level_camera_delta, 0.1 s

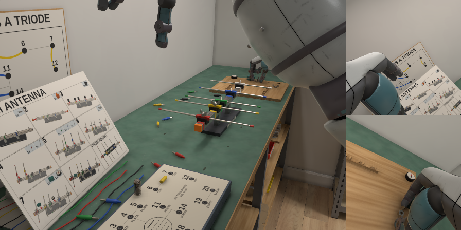R 486 461 1752, -3 100 2, -75 -4 66, 15, tips 22 33 153, 23 82 155, 9 54 89. L -71 45 607, -34 91 25, 72 42 -54, 119, tips 21 14 152, 30 -130 154, 6 -130 154. Base. Camera 498, 0 37 93, 100 0 0

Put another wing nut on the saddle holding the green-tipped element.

R499485499500500500486t501513497i502488497m500500496 L500500500t500500500 B500500500
